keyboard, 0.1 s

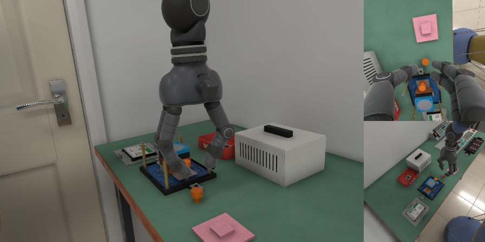R 11 193 437, 0 100 0, -96 0 -29, 30, tips 0 -27 176, 15 26 178, -15 26 178. Camera 277, -2 25 97, 100 8 0

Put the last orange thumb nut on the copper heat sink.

> f8 s1
